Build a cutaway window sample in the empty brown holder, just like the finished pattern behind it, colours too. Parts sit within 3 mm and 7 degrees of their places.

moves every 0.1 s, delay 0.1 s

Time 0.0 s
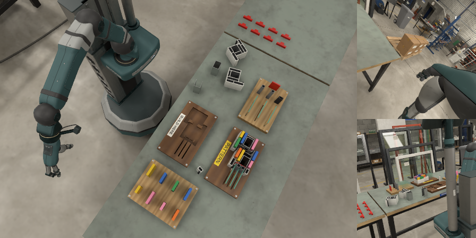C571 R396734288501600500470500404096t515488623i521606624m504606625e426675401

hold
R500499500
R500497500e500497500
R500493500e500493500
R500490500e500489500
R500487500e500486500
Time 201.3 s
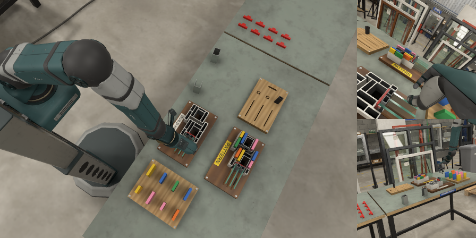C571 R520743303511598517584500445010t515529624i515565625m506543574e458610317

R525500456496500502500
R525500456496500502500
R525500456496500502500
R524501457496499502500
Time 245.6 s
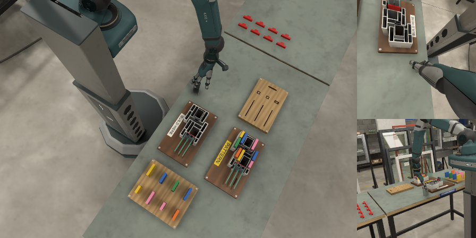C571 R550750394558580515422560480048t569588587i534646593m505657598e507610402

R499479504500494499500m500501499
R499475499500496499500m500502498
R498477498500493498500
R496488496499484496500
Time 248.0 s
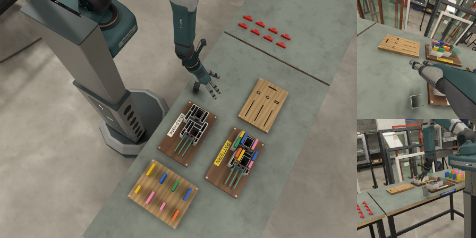C571 R536746388506593535565523427049t569588587i534646593m506657598e500604392

R494503498484476498500
R494503499484476498500
R493504499483477499500
R494504499484478499500
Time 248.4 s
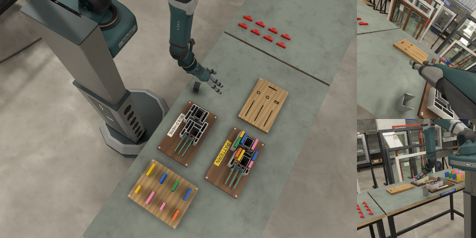C571 R533747386500599515586508449049t569588587i534646593m506657598e501606391

R496502500490487499500
hold
hold
R500500500500500500500
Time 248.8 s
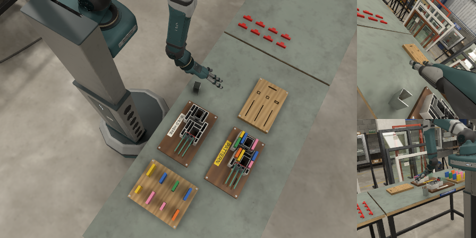C571 R531748385500600500594500467049t569588587i534646593m506657598e503607391

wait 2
Rt504490506i498495507m500498503
Rt504466521i494483518m499487513
Rt485434535i490474524m498471522
Rt448414530i490467523m498459522
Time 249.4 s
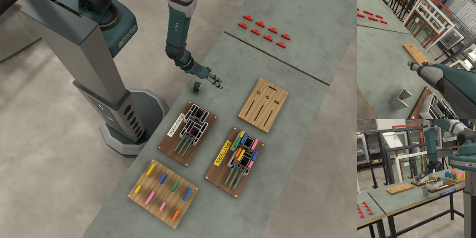C571 R531748385500600500594500467055t572577595i532640601m506653603e503607391

Rt446432516m499464513
Ri497485507
Rt485485496
Rt494494498m500497501
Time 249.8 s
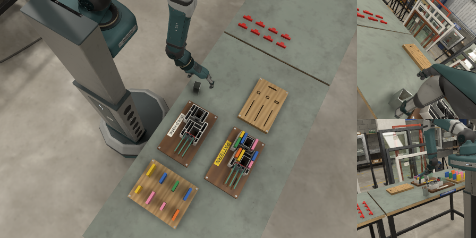C571 R531748385500600500594500467096t521493625i522608623m504609625e503607391

Rt497506501i499493502m500494501
R501503502t498517501i500484501m500487500
R501505504500499500500t499515501i500485501m500488500
R501504504t499511500i500490500m500488500
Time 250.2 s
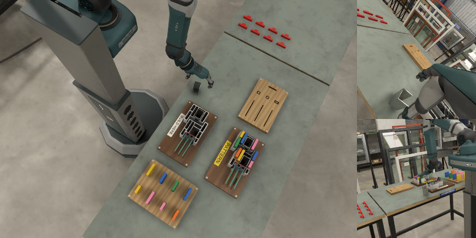C571 R531749386500600500595500467089t516496625i521598626m504601625e503608391

Rt500510500i500490500m500488500
Rt500505500i500490500m500488500
Rt500504500i500497500m500495500
Rt500503500i500497500m500495500
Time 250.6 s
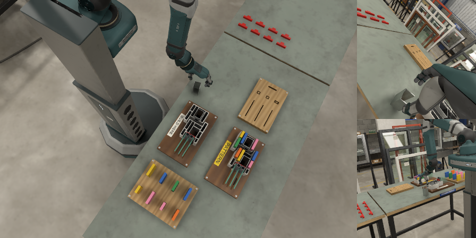C571 R532750387500600500595500468059t515510625i521583626m504585625e504609392

R499507500499499500500
R498518500498497501500t500503500
R498522500t500506499i500496499m500498499
R499519500t500499500i500499500m500499500
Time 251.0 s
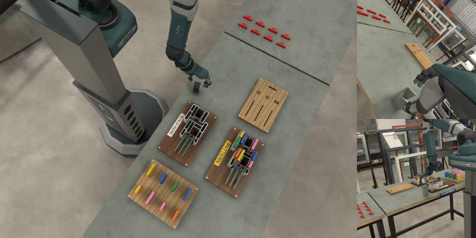C571 R531753387499600499595500470053t515512625i521580626m504581625e506613391

R499512500t500500499
Rt500499500i500502500
R500501500i500501500
hold
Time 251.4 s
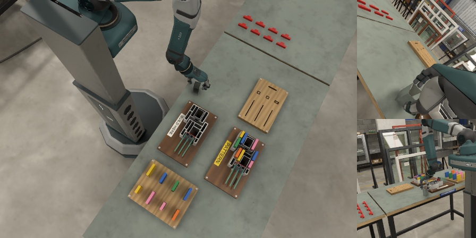C571 R531759387499600498596500471051t515514624i521579626m504580625e509618390

Rt500501500i500499500m500499500
Rt500505500i500495500m500495500
hold
Rt500505500i500495500m500495500
Rt500504500i500494500m500495500
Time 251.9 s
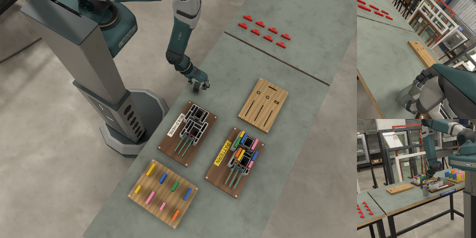C571 R531759387499600498596500471044t515517624i521576626m504576625e509618390

Rt500504500i500494500m500495500
Ri500494500m500495500
Rt500504500i500494500m500495500
Rt500504500i500494500m500495500
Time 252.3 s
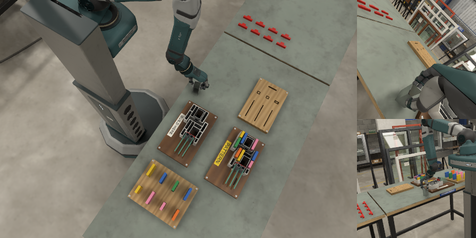C571 R531759387499600498596500471032t515522624i521569626m504569625e509618390

Rt500501500i500498500m499500500
Rt500508498i500495498m500499499
Rt501515496i499491497m500496498
Rt501519495i499488496m500494498
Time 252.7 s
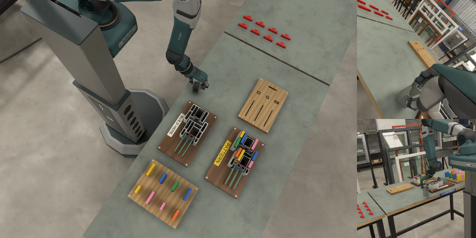C571 R531759387499600498596500471030t515523624i521567626m504568625e509618390

R500493500t501517496
R500484500t501518496i500487496m500493498
R500474500
R500464500
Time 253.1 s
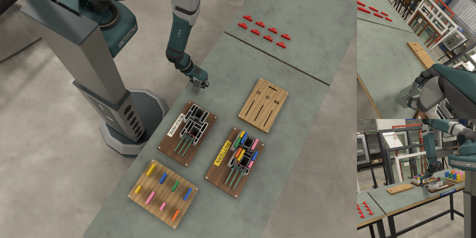C571 R531755387499600498596500471028t515524624i521567625m504568625e507615391

R500457497
R500454492499501500500
R500464478498504498500
R500481462497507497500
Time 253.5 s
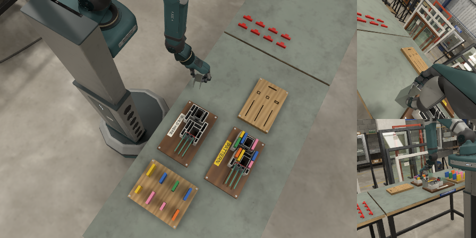C571 R531736384500600497595499469028t515523624i521566625m504567625e496598394

R501493451496508497500
R501496447495508497500
R500496447494508497500
R499497448494508497500
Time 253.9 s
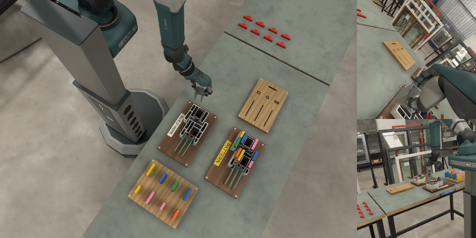C571 R531733363504599490590493458028t515523624i521566625m504567625e489595385

R499497448494507497500
R500497447494506498500
R499498460495505499500
R498499482
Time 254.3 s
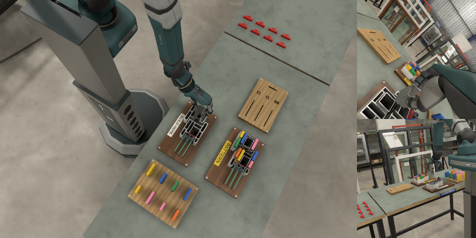C571 R532731341506598482585486450028t515523624i521566625m504567625e486597376

R499499495
hold
hold
B496500500
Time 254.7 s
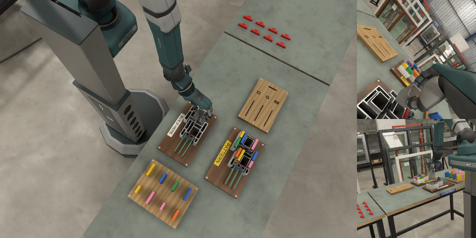C571 R531731338506598481585485449028t515523624i521566625m504567625e485598374

B488500501
B483500501
B488500501
hold
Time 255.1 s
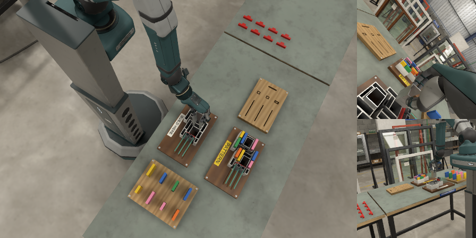C571 R528731334506598481585485449028t515523624i521566625m504567625e483598370

hold
hold
hold
hold
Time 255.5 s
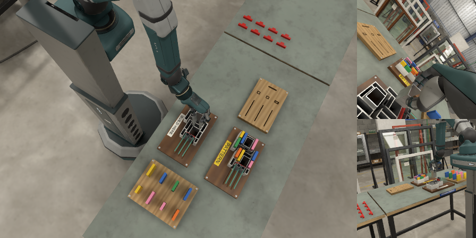C571 R529731334506598481585485450028t515523624i521566625m504567625e482598370

hold
hold
hold
hold
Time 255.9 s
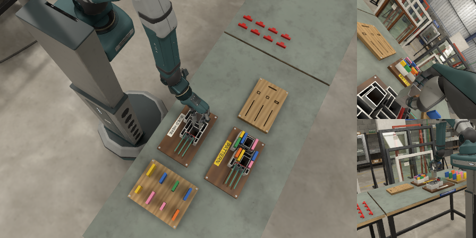C571 R529731334506598481585485450028t515523624i521566625m504567625e482598369

R496502492501501502500
R493506486501502503500
R495515489501502502500
R498522495
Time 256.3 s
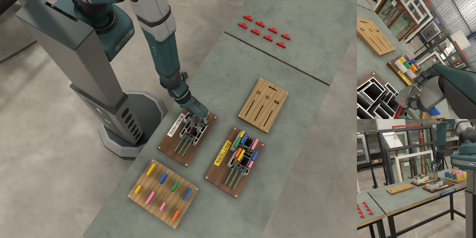C571 R527733331503598481584488448028t515523624i521566625m504567625e482599368

R500522499
R500518500
R499510500
R499504501
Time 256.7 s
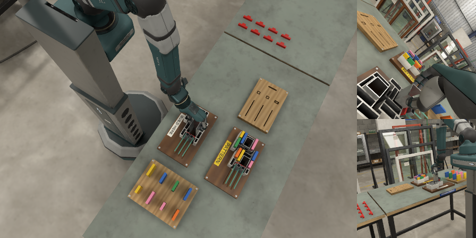C571 R527743330502598482584489447028t515523624i521566625m504567625e486607364

R499501502
R499501503
R500500503501500500500
R500500502502500501500
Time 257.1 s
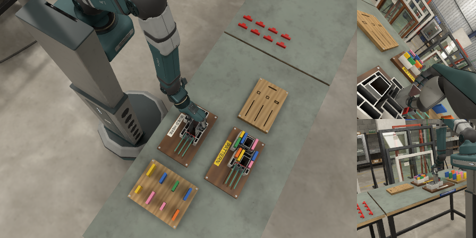C571 R526743331502598482584488447028t515523624i521566625m504567625e486608363

R502502500504501504500
R504503497506501506500
R504504495506501507500
R504505494506501507500
